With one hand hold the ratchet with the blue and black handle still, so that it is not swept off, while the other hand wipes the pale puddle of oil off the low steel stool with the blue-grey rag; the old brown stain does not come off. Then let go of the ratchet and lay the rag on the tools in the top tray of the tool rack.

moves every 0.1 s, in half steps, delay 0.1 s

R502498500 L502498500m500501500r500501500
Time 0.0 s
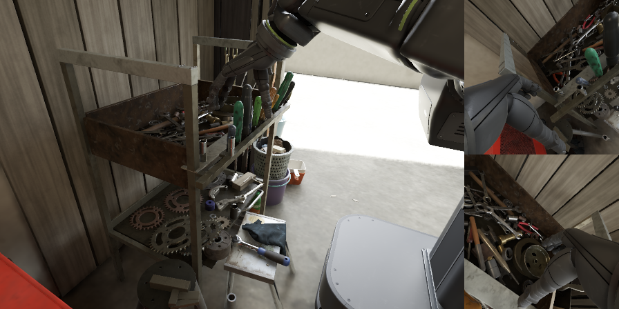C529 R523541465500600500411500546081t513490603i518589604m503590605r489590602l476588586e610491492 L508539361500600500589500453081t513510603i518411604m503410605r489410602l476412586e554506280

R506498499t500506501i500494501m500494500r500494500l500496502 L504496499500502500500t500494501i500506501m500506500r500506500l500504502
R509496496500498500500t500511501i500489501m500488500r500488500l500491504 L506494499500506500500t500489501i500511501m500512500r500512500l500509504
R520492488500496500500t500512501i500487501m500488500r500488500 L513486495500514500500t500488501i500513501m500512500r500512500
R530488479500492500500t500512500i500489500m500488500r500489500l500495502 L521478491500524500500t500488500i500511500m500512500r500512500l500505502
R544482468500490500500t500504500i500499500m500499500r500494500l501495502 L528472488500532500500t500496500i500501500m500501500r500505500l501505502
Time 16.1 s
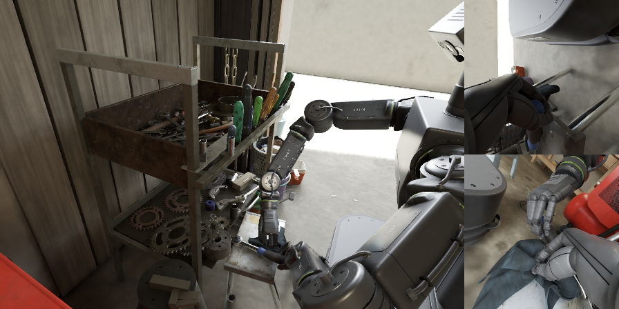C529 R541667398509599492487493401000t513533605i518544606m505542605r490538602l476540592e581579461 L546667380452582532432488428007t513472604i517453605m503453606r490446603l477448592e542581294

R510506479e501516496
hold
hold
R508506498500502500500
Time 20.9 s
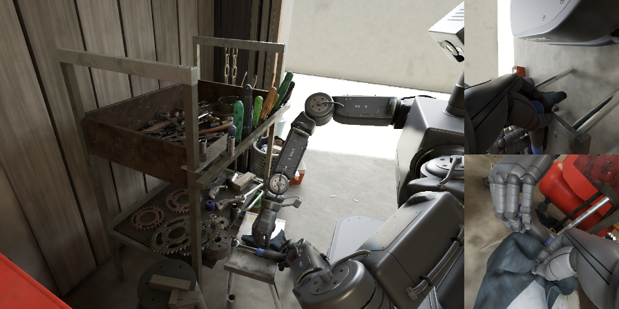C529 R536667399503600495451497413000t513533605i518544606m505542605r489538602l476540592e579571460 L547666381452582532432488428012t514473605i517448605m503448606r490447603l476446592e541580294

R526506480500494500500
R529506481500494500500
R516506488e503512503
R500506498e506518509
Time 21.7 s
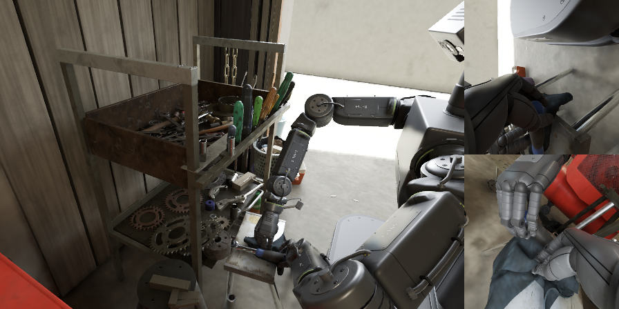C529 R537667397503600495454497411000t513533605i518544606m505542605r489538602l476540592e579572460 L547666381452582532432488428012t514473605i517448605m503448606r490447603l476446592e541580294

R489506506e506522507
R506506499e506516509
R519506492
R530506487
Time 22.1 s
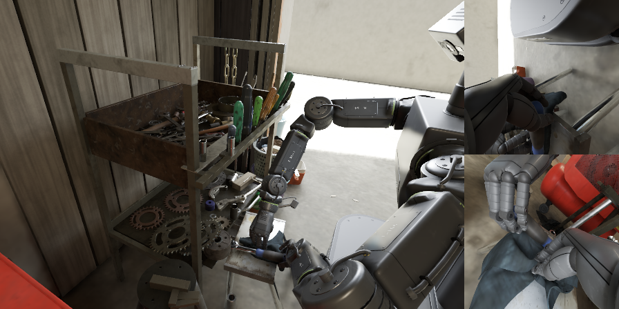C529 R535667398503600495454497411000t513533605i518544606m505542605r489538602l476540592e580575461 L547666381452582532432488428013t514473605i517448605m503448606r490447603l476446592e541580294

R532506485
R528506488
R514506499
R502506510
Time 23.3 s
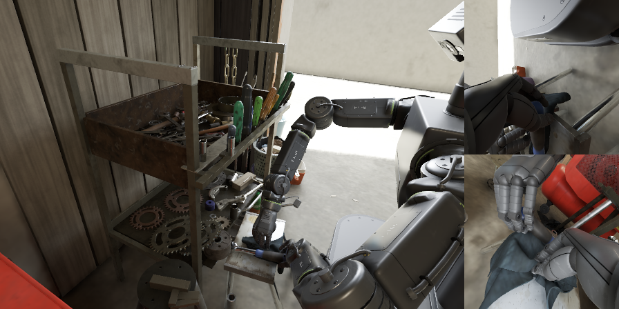C529 R537667399503600495454497411000t513534605i518544606m505542605r489538602l476540592e581575464 L547666381452582532432488428013t514473605i517448605m503448606r490447603l476446592e541580294

hold
hold
hold
hold
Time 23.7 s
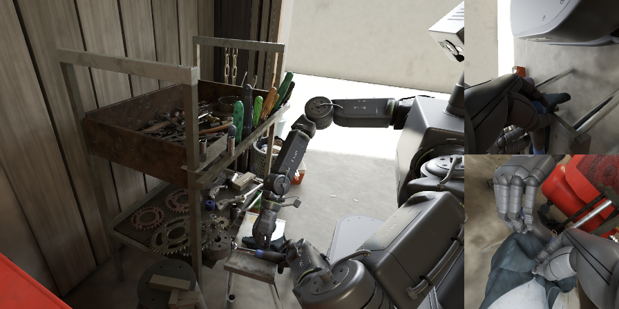C529 R537667399503600495454497411000t513534605i518544606m505542605r489538602l476540592e581575464 L547666381452582532432488428012t514473605i517448605m503448606r490447603l476446592e541580294

hold
R508506507
R514506509 L500502500
R524506515 L500504500
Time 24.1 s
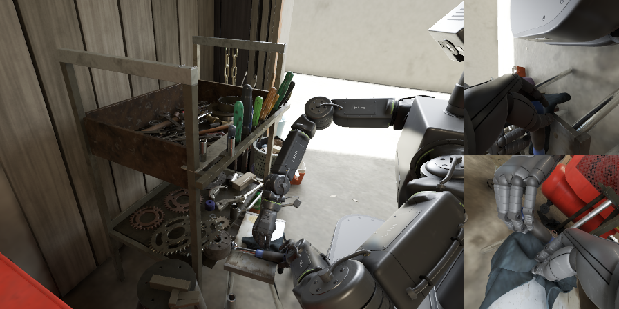C529 R537667399503600495454497411000t513534605i518544606m505542605r489538602l476540592e581575464 L547666381452582532432488428012t514473605i517448605m503448606r490447603l476446592e541580294

R529506522
R534506534500504500500 L500502500
R534506544502508502500
R534506554504514501500
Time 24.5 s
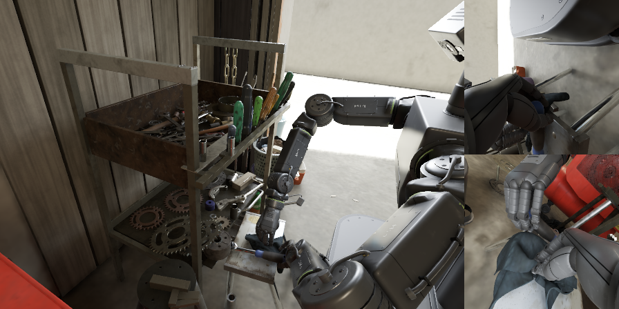C529 R541667403503600495453497412000t513534605i518544606m505542605r489538602l476540592e582572468 L547666381452582532432488428012t514473605i517448605m503448606r490447603l476446592e541581294

R531506557504514501500
R525506550504514501500
R519506539
R511506522502506502500
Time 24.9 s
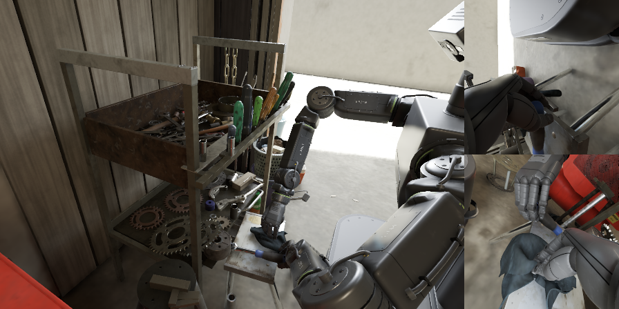C529 R545667411501600497447498415000t513534605i518544606m505542605r489538602l476540592e583566470 L547666381452582532432488428012t514473605i517448605m503448606r490447603l476446592e541581294

R507506513
hold
hold
hold
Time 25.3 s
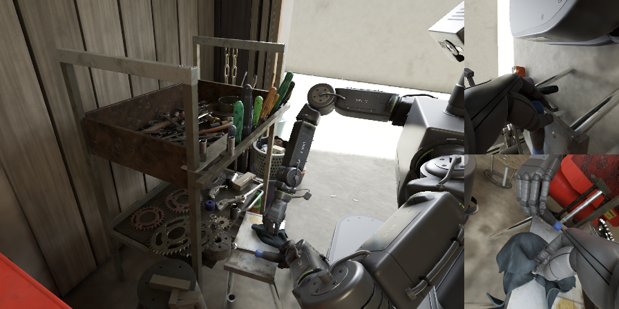C529 R546667413500600497445498416000t513534605i518544606m505542605r489538602l476540592e584565470 L547666381452582532432488428012t514473605i517448605m503448606r490447603l476446592e541581294

hold
hold
hold
hold
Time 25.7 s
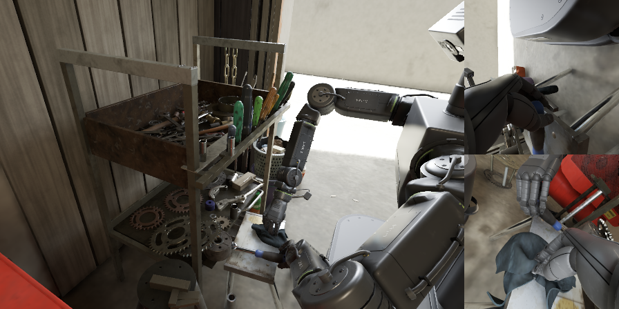C529 R546667413500600497445498416000t513534605i518544606m505542605r489538602l476540592e584565470 L547666381452582532432488428012t514473605i517448605m503448606r490447603l476446592e541581294

hold
R494506493500496498500
R482506483499494496500
R467506470499488496500
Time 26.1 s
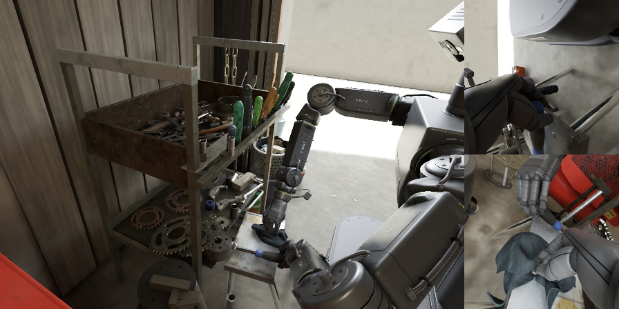C529 R545667412501600497446498416000t513533605i518544606m505542605r489538602l476540592e584566470 L547666381452582532432488428012t514473605i517448605m503448606r490447603l476446592e541581294

R457506460497486495500
R458506456497488497500
R462506455
R471506459
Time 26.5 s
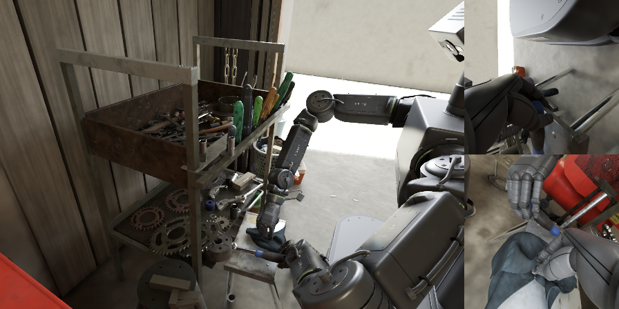C529 R539667406504600496452499412000t513533605i518544606m505542605r489538602l476540592e583573468 L547666381452582532432488428012t514473605i517448605m503448606r490447603l476446592e541581294

R478506466 L502500502
R494506475
R510506479
R524506480
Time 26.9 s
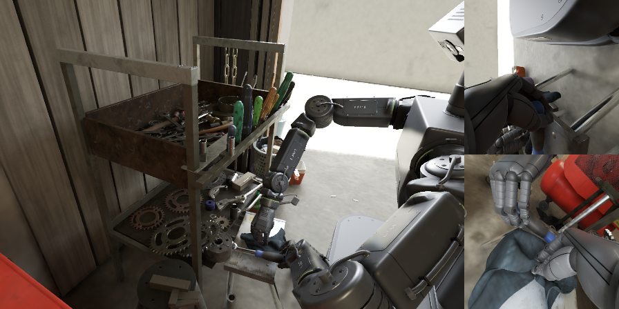C529 R535667401504600496453498412000t513533605i518544606m505542605r489538602l476540592e581574463 L547667381452582532432488428012t514473605i517448605m503448606r490447603l476446592e541581294

R535506480 L500498500
R537506480500498498500
R530506485
R515506493
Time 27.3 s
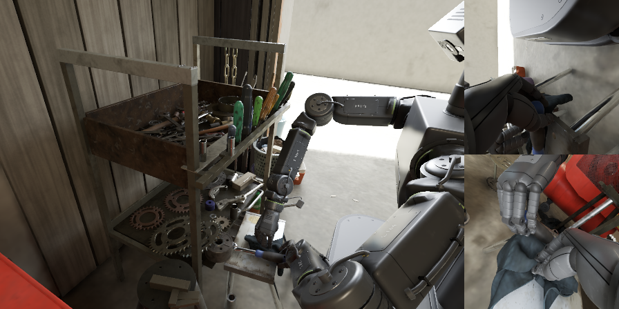C529 R540667398504600496453498412000t513533605i518544606m505542605r489538602l476540592e579571461 L547667381452582532432488428012t514473605i517448605m503448606r490447603l476446592e541581294

R497506503e506518509 Lt499498500i500505500m500505500l500501500
R482506512e512532520
R471506519
R469506519 Lm500502499
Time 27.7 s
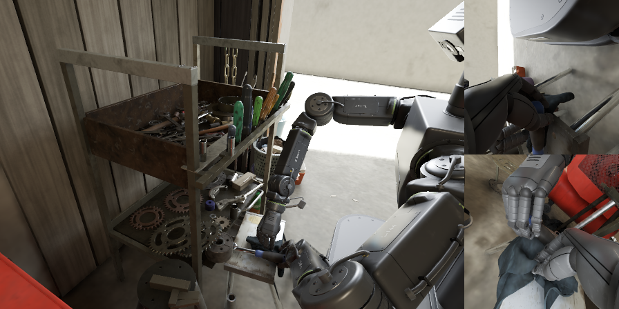C529 R539667398504600496453498412000t513533605i518544606m505542605r489538602l476540592e580573463 L547667381452582532432488428008t513472605i517452605m503451606r490447603l476447592e541581294

R473506518
R490506508
R510506500
R529506494
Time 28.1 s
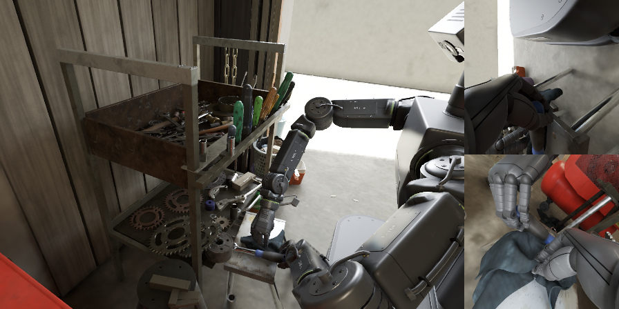C529 R535667400504600496453498412000t513533605i518544606m505542605r489538602l476540592e581576464 L547667381452582532432488428008t513472605i517453605m503451606r490447603l476447592e541581294

R542506495500502500500
R545506517500506502500
R542506542502512502500
R538506561503514503500
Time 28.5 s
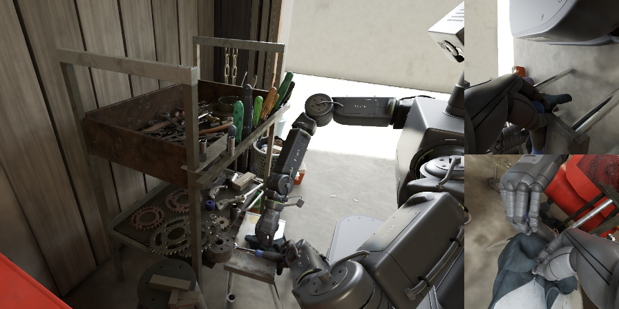C529 R541667401503600496452498413000t513534605i518544606m505542605r489538602l476540592e581570464 L547667381452582532432488428008t513472605i517453605m503451606r490447603l476447592e541581294

R534504570503516503500
R528504563502514502500
R521504551502512502500
R515506532
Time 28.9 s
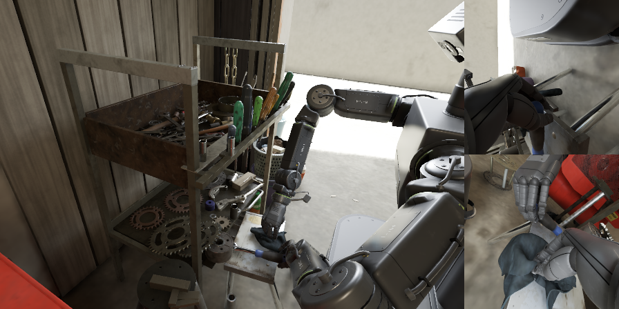C529 R545667411501600497444498417000t513534605i518544606m505542605r489538602l476540592e582564468 L547667381452582532432488428008t513472605i517453605m503451606r490447603l476447592e541581294

hold
hold
hold
R503504503
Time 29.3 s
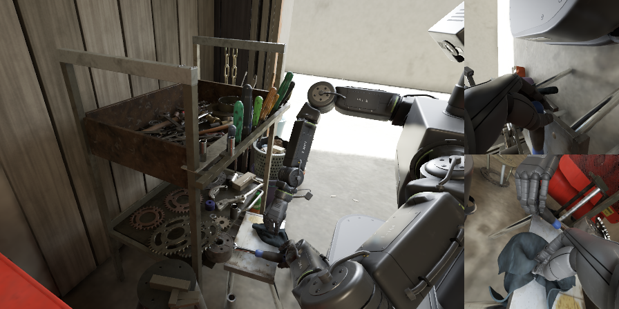C529 R546667414500600497443498418000t513534605i518544606m505542605r489538602l476540592e583563469 L547667381452582532432488428008t513472605i517453605m503451606r490447603l476447592e541581294

hold
hold
hold
hold
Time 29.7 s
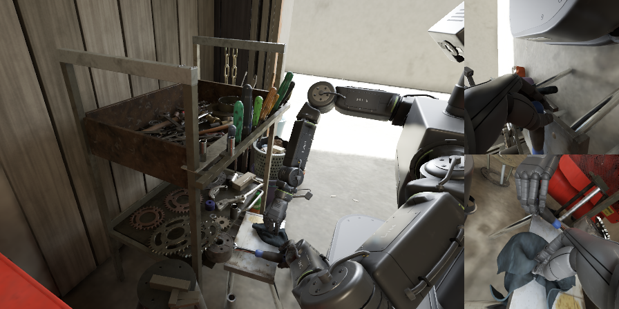C529 R546667414501600498443498418000t513533605i518544606m505542605r489538602l476540592e583563469 L547667381452582532432488428008t513472605i517453605m503451606r490447603l476447592e541581294

hold
R504496501500502500500e500498502 L503500503500498502500
R504482501500504500500e503482503 L506500509500494502500
R509458502502508500500e502460500 L510504516500490500500
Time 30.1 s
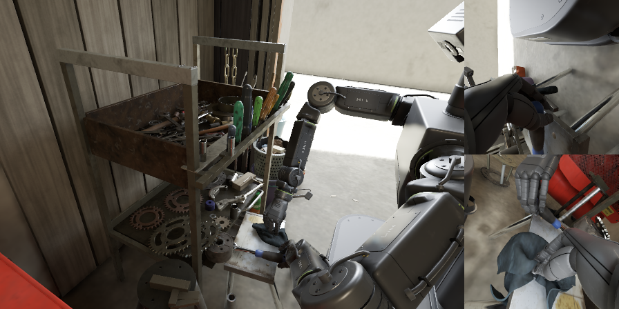C529 R547667414501600498442498418000t513533605i518544606m505542605r489538602l476540592e583562469 L547667381452582532432488427008t513472605i517453605m503451606r490447603l476447592e542582294

R511434502502510500500t503529486i498483492m499493496e506434501 L515504521500484500500
R511418502504512501500t502520492i498488495m499496498e510416498 L519504520500484500500
R511416502502512502500 L520504516500486500500
R509428502502510500500t503523490i499485494m501495498 L520504508
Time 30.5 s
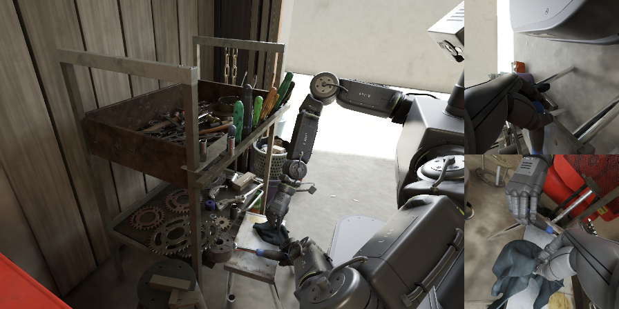C529 R548657414500600499438499422000t512534605i517544606m503542605r489538602l476540592e584550469 L549668384449582528438488422008t513472605i517453605m503451606r490447603l476447592e542587295

R509448502502508500500t504527487i500483493m501494497 L519504502
R506472501t504530485i498482492m501493497
Rt502523491i498487495m501495498 L508500498
R502496500t502519493i499489496m501496499
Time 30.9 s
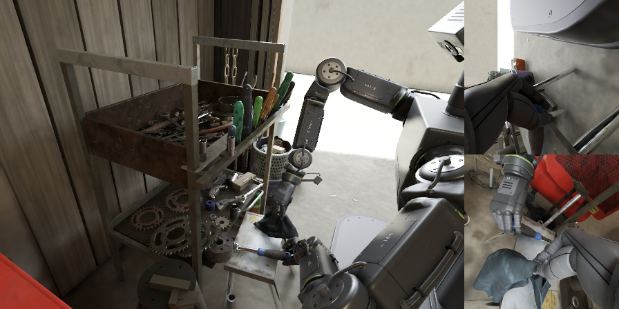C529 R549649414500600500434500424000t513534605i518544606m503542605r489538602l476540592e585543468 L551668385449582526440488421007t513472605i517453605m503452605r490447603l476447592e543589295

R500498500i497488495m501495498
Rt501520492
hold
hold
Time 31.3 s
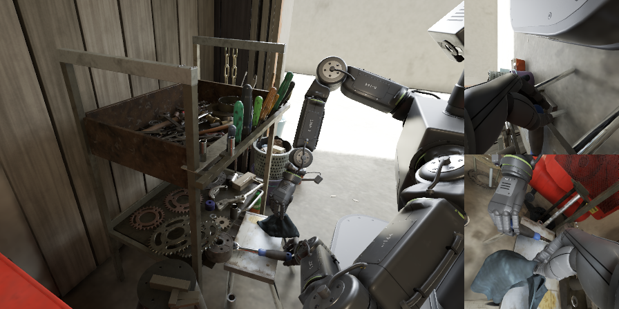C529 R549649414500600500434500424000t513534605i518544606m504542605r489538602l476540592e585543468 L552668384449582527440488421007t513472605i517453605m503452605r490447603l476447592e543589295

hold
hold
hold
hold
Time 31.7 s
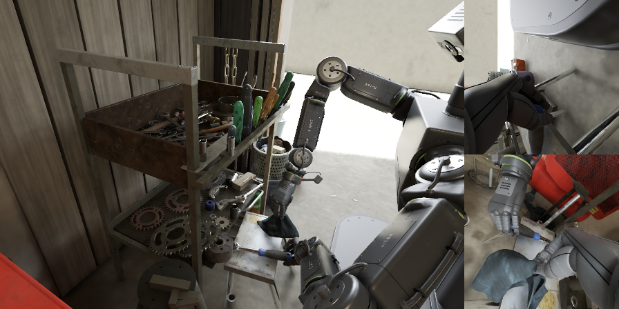C529 R549649414500600500434500424000t513534605i518544606m504542605r489538602l476540592e585543468 L552668384449582527440488421007t513472605i517453605m503452605r490447603l476447592e543589295

hold
hold
hold
hold
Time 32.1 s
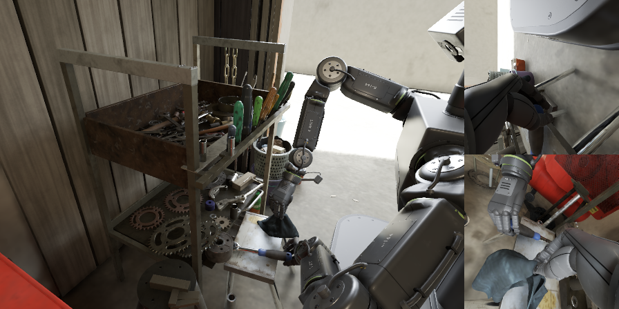C529 R549649414500600500434500424000t513534605i518544606m504542605r489538602l476540592e585543468 L552668384449582527440488421007t513472605i517453605m503452605r490447603l476447592e543589295

hold
hold
hold
hold
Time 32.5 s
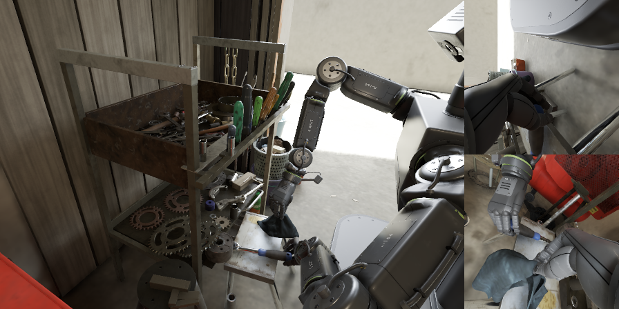C529 R549649414500600500434500424000t513534605i518544606m504542605r489538602l476540592e585543468 L552668384449582527440488421007t513472605i517453605m503452605r490447603l476447592e543589295

hold
hold
hold
hold
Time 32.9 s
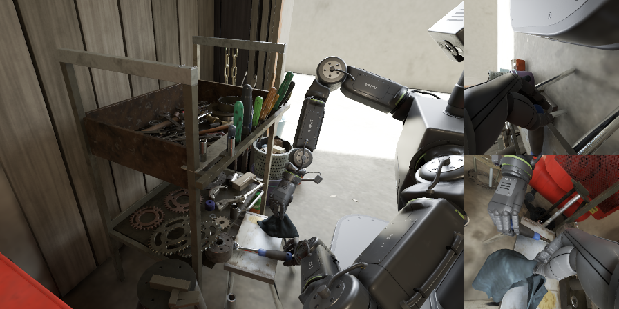C529 R549649414500600500434500424000t513534605i518544606m504542605r489538602l476540592e585543468 L552668384449582527440488421007t513472605i517453605m503452605r490447603l476447592e543589295

hold
hold
hold
hold
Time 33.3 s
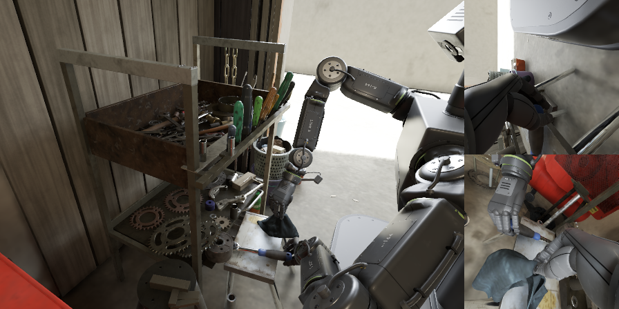C529 R549649414500600500434500424000t513534605i518544606m504542605r489538602l476540592e585543468 L552668384449582527440488421007t513472605i517453605m503452605r490447603l476447592e543589295

hold
hold
Re506512517
Re510518528
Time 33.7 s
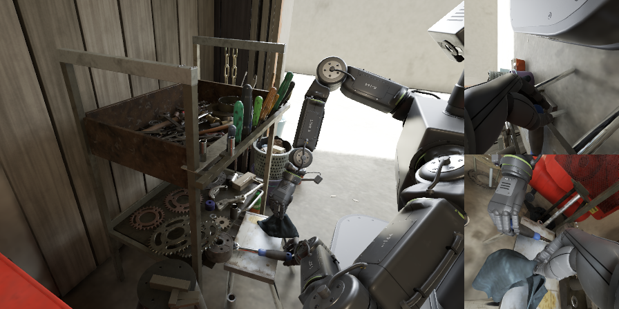C529 R549649414500600500434500424000t513534605i518544606m504542605r489538602l476540592e586543468 L552668384449582527440488421007t513472605i517453605m503452605r490447603l476447592e543589295

Re511528532
Re514528536
Re513532534
Re516536537
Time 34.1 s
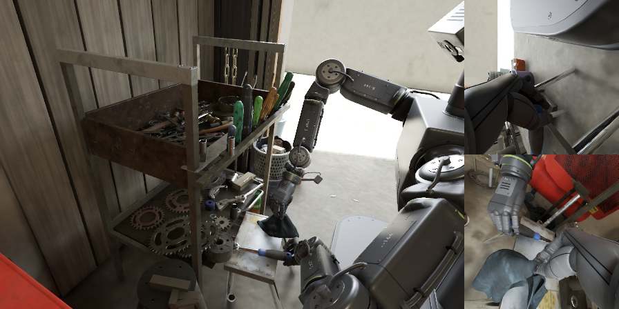C529 R549649414500600500434500425000t513534605i518544606m504542605r489538602l476540592e588548474 L552668384449582527440488421007t513472605i517453605m503452605r490447603l476447592e543589295

Re519538539
Re524550546
Re529564549
R502500500e539584557
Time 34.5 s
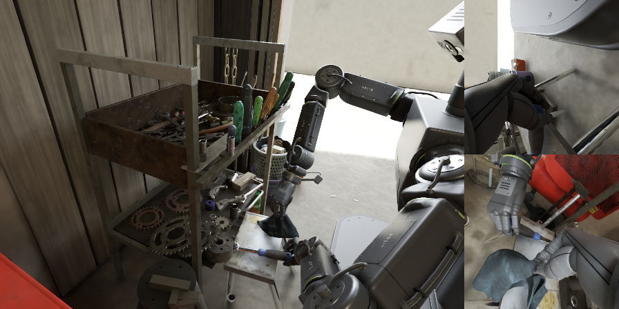C529 R549648414500600500434500425000t513534605i518544606m504542605r489538602l476540592e591555481 L552668384449582527440488421007t513472605i517453605m503452605r490447603l476447592e543589295

R502498502500500500500e539582549 Lt500502500i500496501m500497501r500498500l500497501
R504492501500502500500 Lt499517502i501481503m500486503r499484502l499488501
R504482501500504500500 Lt500530501i500468502m500468502r500472502l499475498
R506468501498508500500 Lt500534498i500466498m500467499r500470499l501475496
